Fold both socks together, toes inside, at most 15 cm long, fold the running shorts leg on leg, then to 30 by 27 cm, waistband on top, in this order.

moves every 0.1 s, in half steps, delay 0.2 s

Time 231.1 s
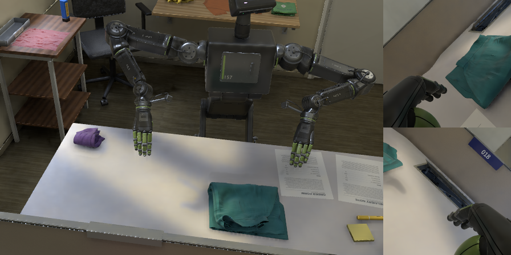C537 R469786602501598483507482402096t515487623i521605624m504606626r487607621l472604602e431708692 L616786592494598483535518592096t515512623i521395624m504394625r487393622l472396602e693739662

R503500499
R503500497 L501500498
R501500498
hold
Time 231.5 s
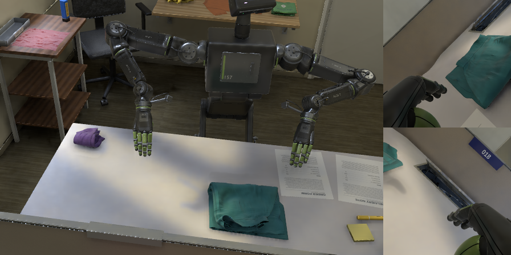C537 R470786601501598482507482402096t515487623i521605624m504606626r487607621l472604602e431709692 L616786592494598483535518592096t515512623i521395624m504394625r487393622l472396602e693739662

hold
L502498501
hold
hold
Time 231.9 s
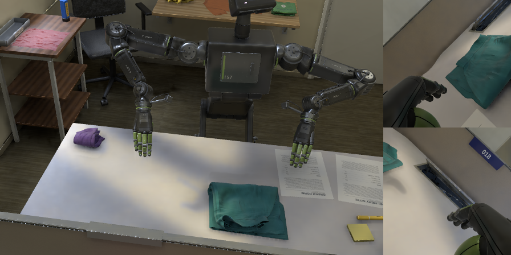C537 R470786601501598483507482402096t515487623i521605624m504606626r487607621l472604602e431709692 L616786591494598483535518592096t515512623i521395624m504394625r487393622l472396602e693739662

hold
hold
hold
hold
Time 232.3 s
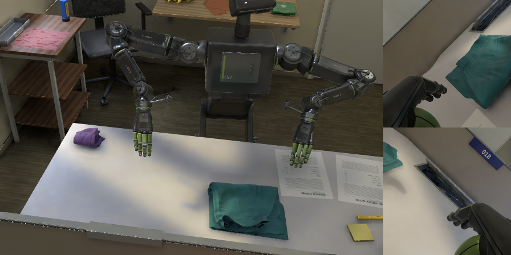C537 R470786601501598483507482402096t515487623i521605624m504606626r487607621l472604602e431709692 L616786591494598483535518592096t515512623i521395624m504394625r487393622l472396602e693739662

done
